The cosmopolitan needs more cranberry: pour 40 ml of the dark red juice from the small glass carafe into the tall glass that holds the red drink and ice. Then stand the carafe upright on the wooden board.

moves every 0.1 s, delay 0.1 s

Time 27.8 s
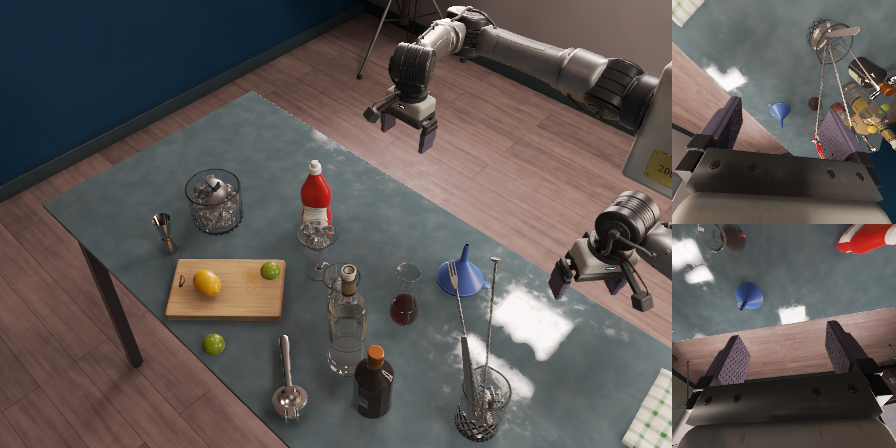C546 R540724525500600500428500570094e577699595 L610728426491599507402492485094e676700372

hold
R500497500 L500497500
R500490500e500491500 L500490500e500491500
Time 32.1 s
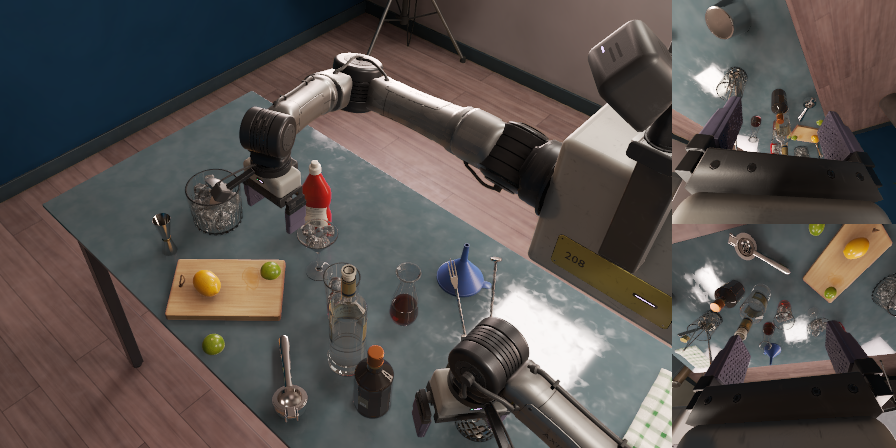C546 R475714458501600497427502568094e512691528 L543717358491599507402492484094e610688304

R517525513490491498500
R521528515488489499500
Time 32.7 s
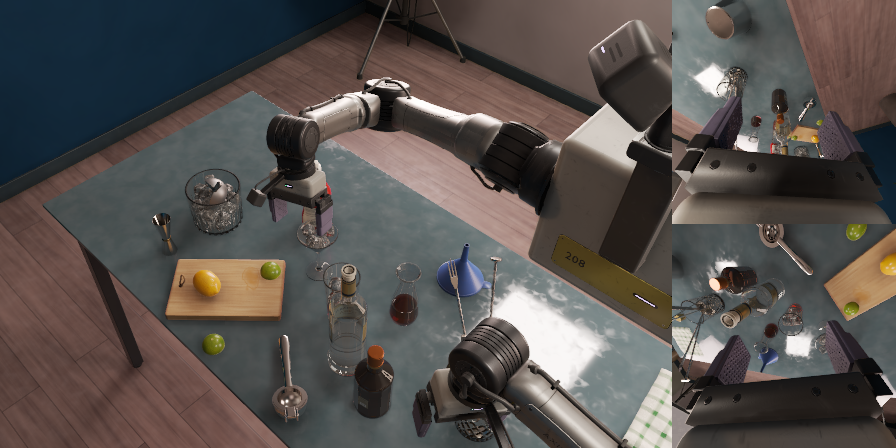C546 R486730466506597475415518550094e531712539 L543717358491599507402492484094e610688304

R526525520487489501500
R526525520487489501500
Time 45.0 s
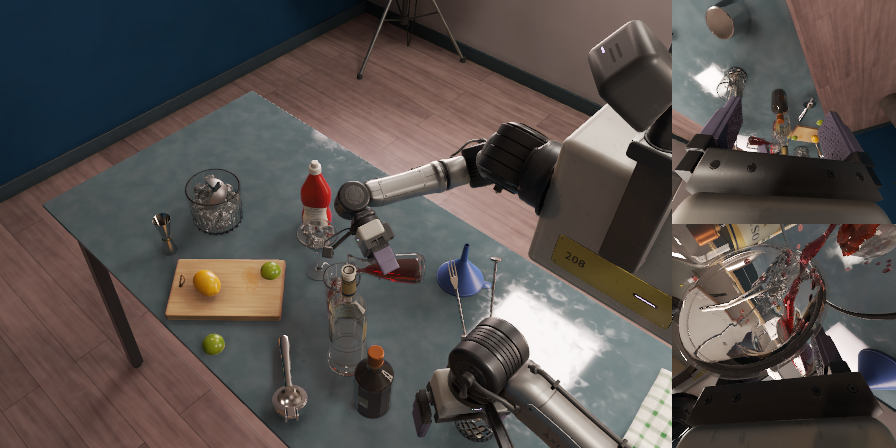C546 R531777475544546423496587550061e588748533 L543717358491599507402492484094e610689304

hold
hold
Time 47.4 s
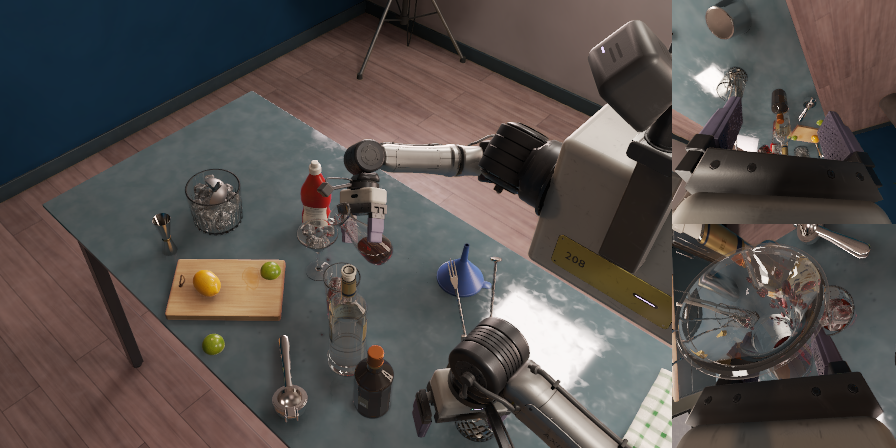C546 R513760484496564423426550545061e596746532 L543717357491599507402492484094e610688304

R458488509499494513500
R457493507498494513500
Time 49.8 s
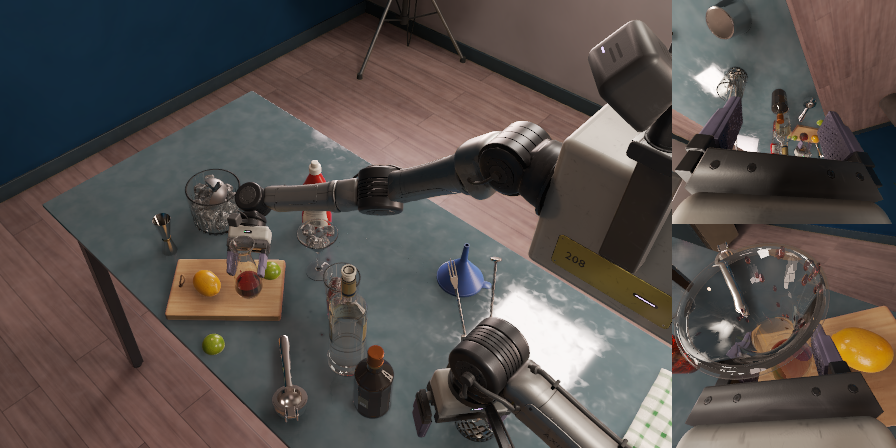C546 R449797490492547412400501509061e526747509 L544717358491599507402492484094e610688304

R499502500
R499504500
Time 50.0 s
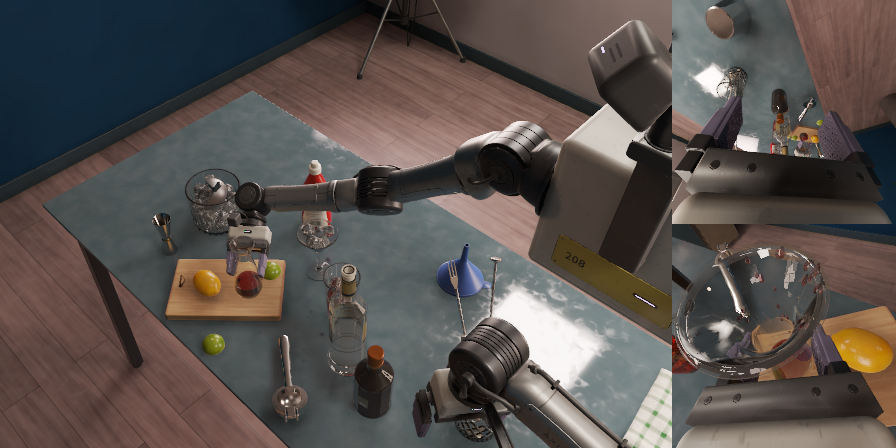C546 R448797490492547412400501509061e526747509 L543717358491599507402492484094e610688304

R499505500500500501500
R500505500
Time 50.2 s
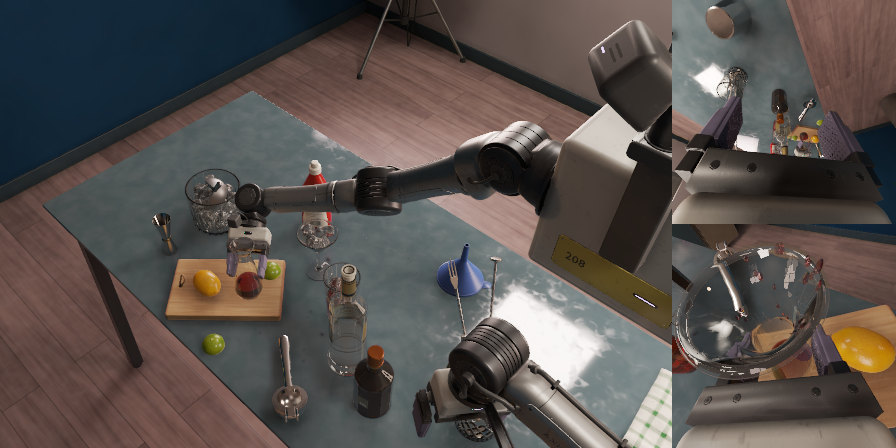C546 R448798490492547412400501509061e525747508 L543717358491599507402492484094e610689304

R500505501
R500506501
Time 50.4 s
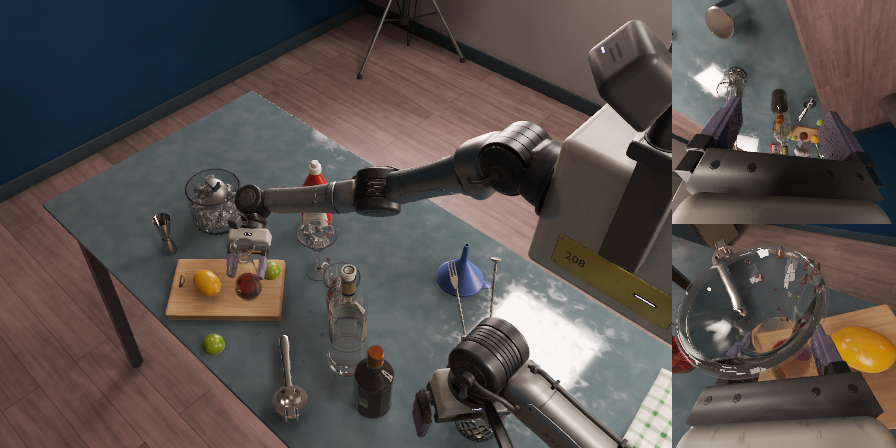C546 R448798490492547412400500509061e525747508 L543717358491599507402492484094e610688304

R501499500
hold
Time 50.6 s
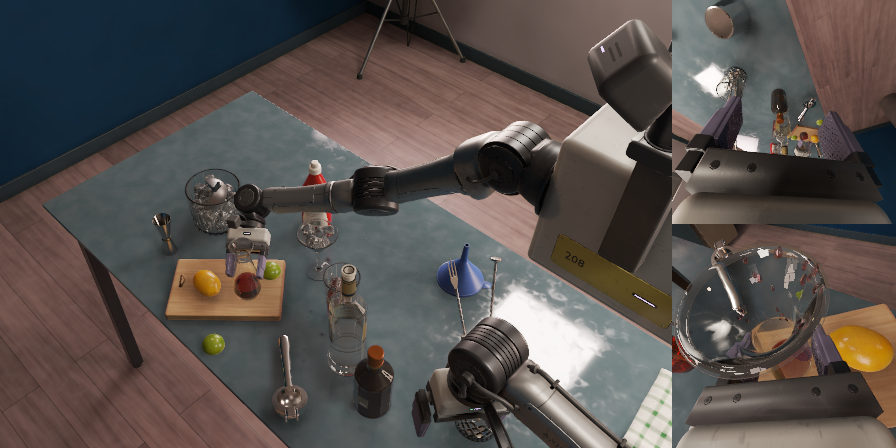C546 R448798490492547412400500509061e524746507 L543717358491599507402492484094e610688304

hold
hold
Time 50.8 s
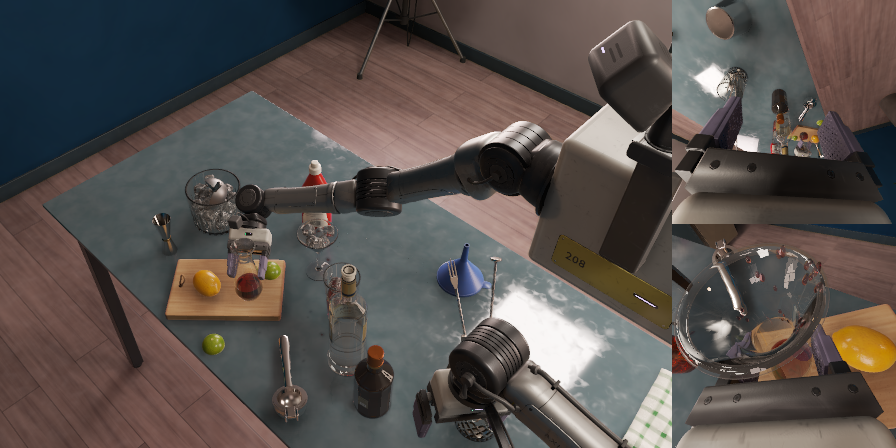C546 R449798490492547412400500510061e525747508 L544717358491599507402492484094e610689304

hold
hold
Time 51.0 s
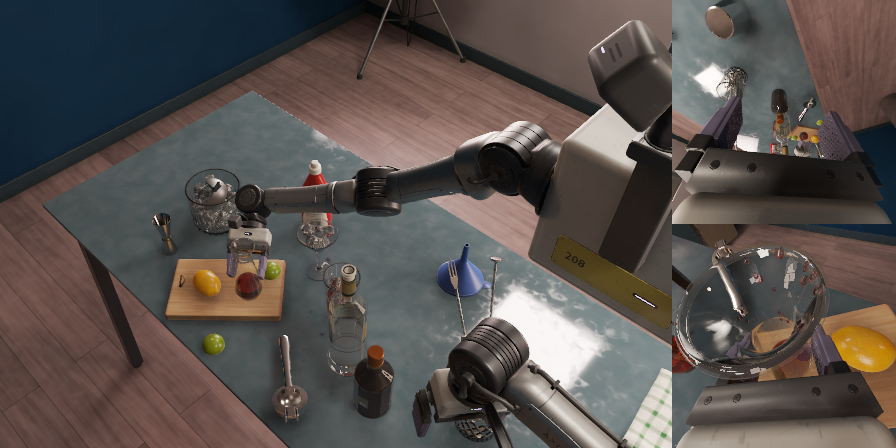C546 R448798490492547412400500509061e525747508 L543717358491599507402492484094e610689304

R500500500500500500527
hold
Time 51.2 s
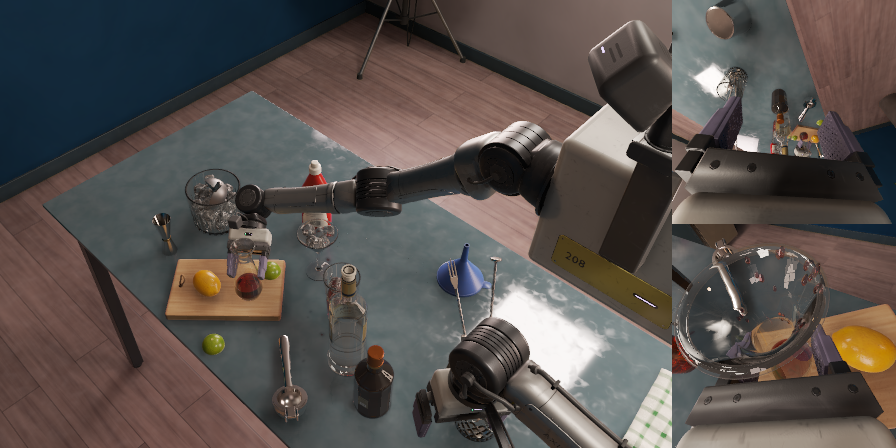C546 R448798490492547412400500509061e525747508 L544717358491599507402492484094e610688304

hold
hold
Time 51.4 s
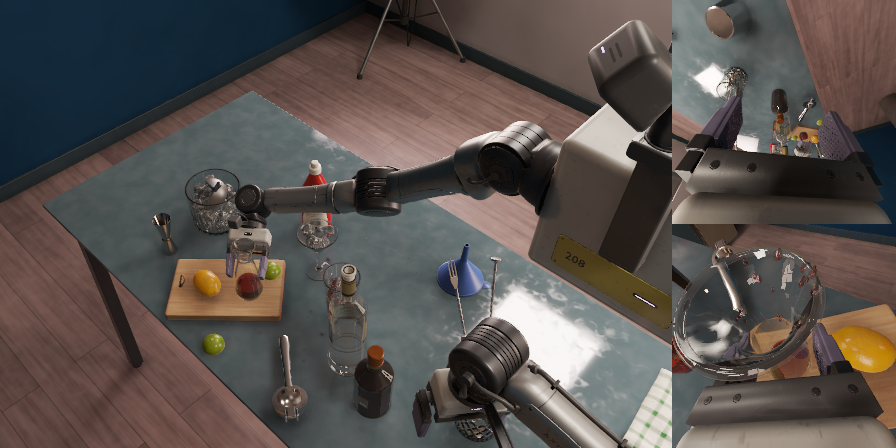C546 R448798490492547412400500509065e525747508 L543717358491599507402492484094e610688304

hold
R500500501
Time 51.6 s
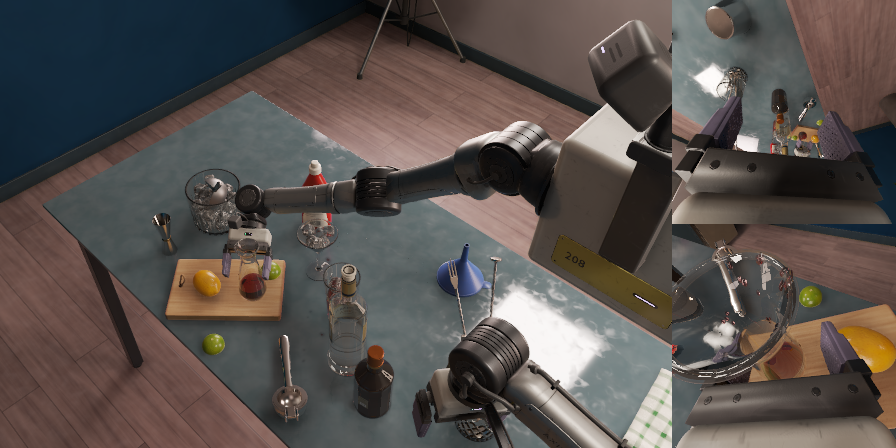C546 R448798490492547412400500509087e525747508 L543717358491599507402492484094e610688304

hold
R501498505
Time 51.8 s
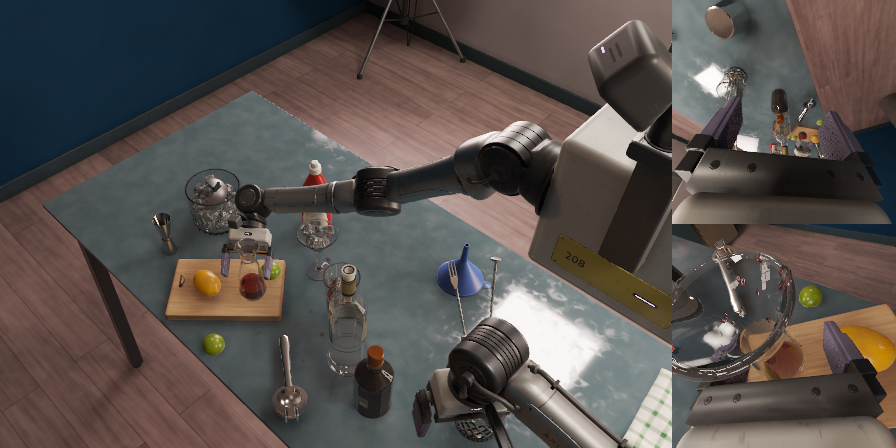C546 R448798490492547412400500509088e525747508 L543717358491599507402492484094e610688304

R501495510
R501488517
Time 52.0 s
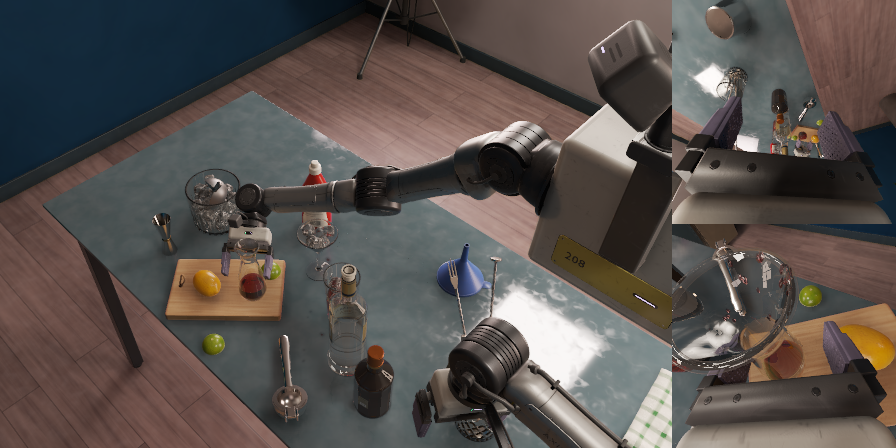C546 R449798491492547412400500509088e525747508 L543717357491599507402492484094e610688304

R501480520
R502471522502500500500
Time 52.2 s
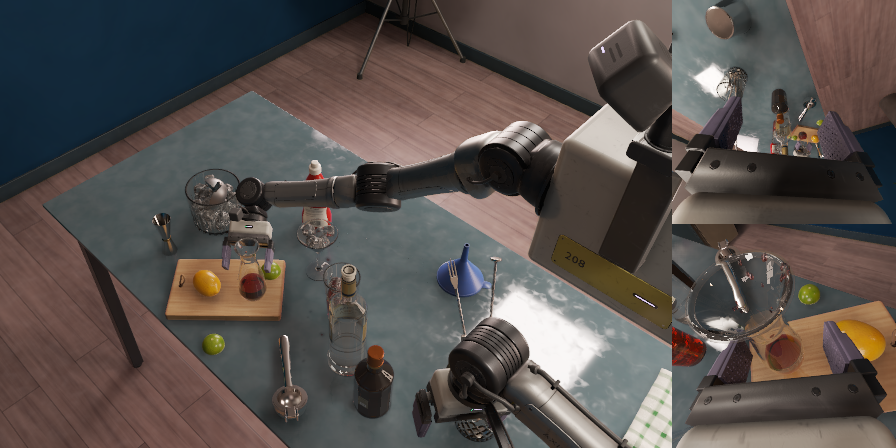C546 R449795495492547412400500509088e525746510 L543717358491599507402492484094e610689304

R503464521503500499500
R502458519505500499500
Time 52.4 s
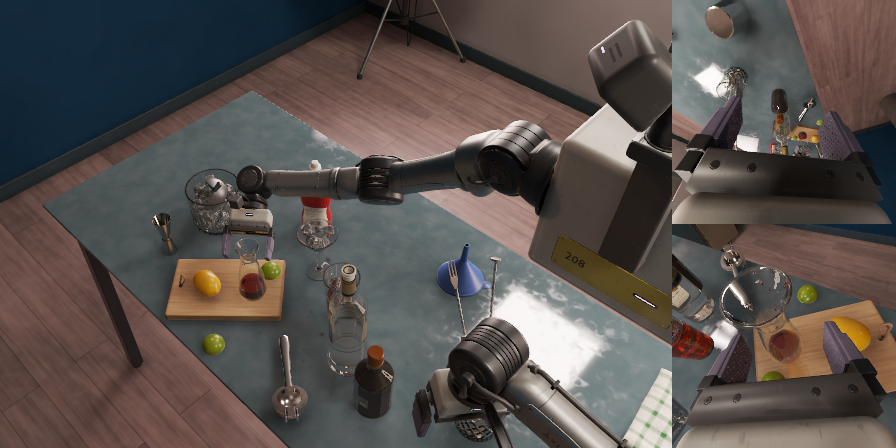C546 R449791498492548413400500509088e527744514 L543717358491599507402492484094e610689304

R501456516506500499500
R501457512506499500500
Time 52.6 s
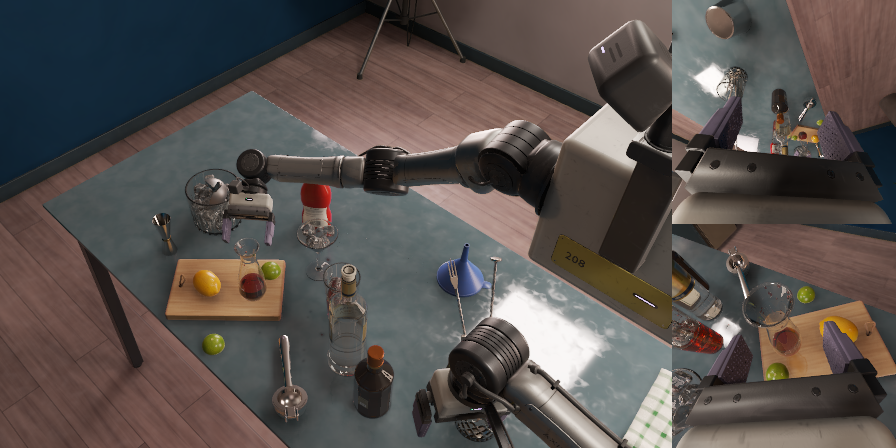C546 R450780503492552415400500510088e530742519 L543717358491599507402492484094e610689304

R501460510504499500500
R501466507502500500500
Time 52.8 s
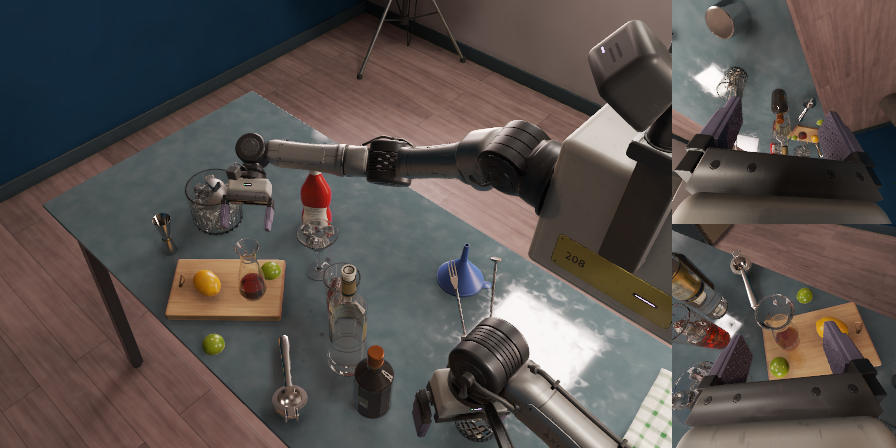C546 R450771505493556417400500509088e532740523 L543717358491599507402492484094e610689304

R500471505501500499500
R500479504501500499500
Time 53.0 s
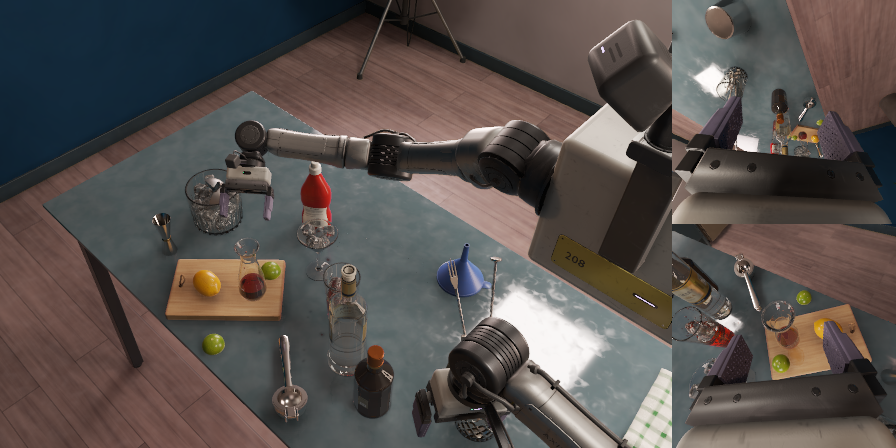C546 R450764507492557418400500509088e533737526 L543717358491599507402492484094e610689304

R500485503
R500493501
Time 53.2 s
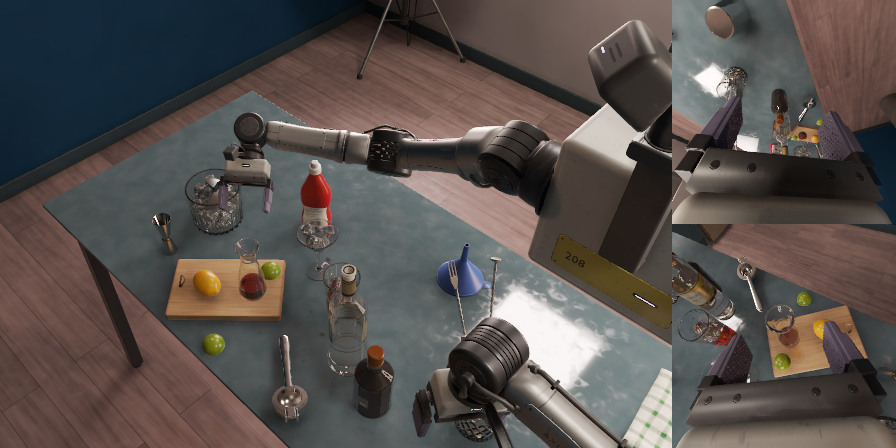C546 R450760508493558419400501509088e533736527 L543717358491599507402492484094e610689304

hold
hold
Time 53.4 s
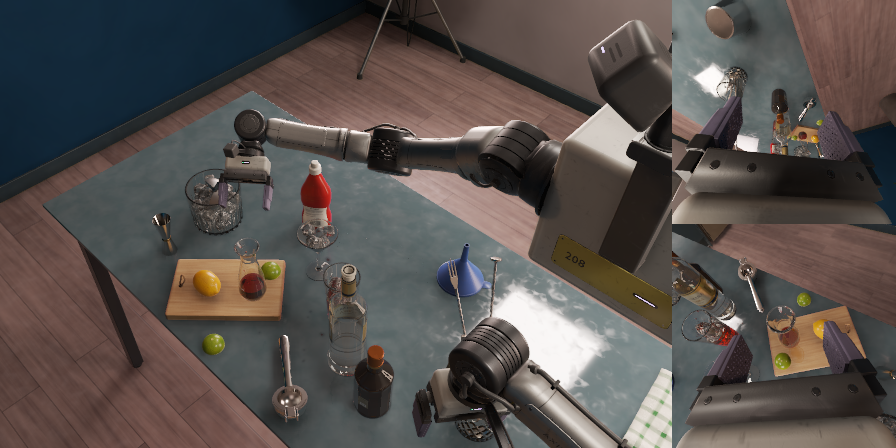C546 R450759508493558419400501509088e533735528 L543717358491599507402492484094e610689304

R500500500
hold
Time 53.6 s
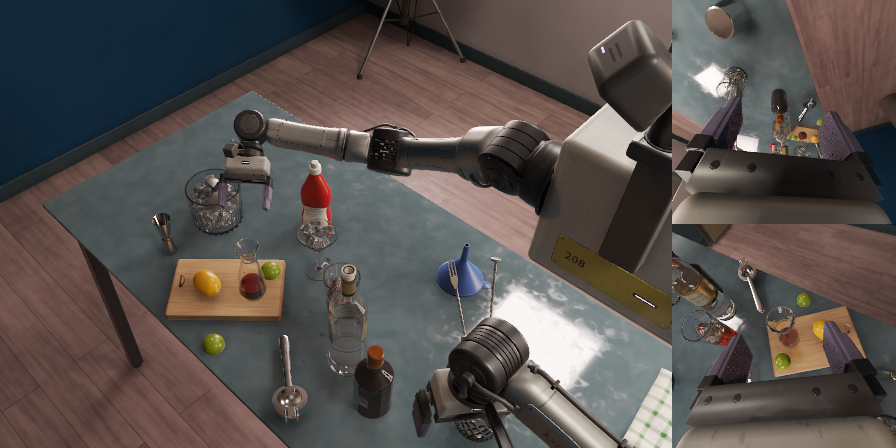C546 R450759508493557418400501509088e533735527 L543717358491599507402492484094e610688304

hold
hold
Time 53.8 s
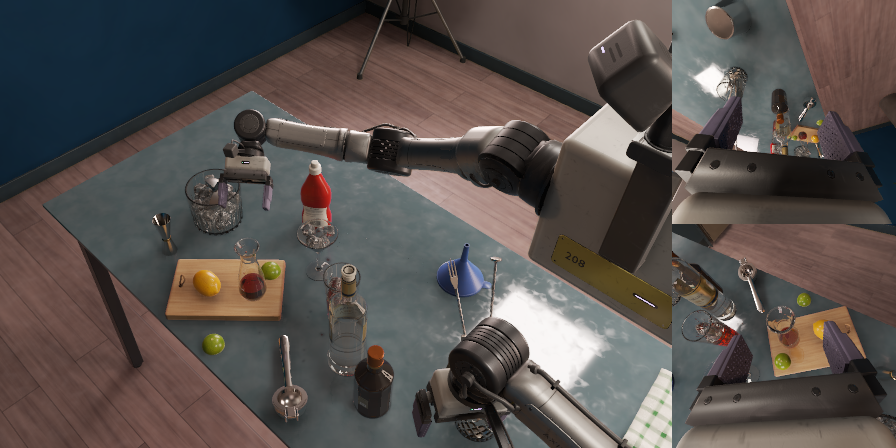C546 R450759508493557418400501509088e533735527 L543717358491599507402492484094e610688304

hold
hold
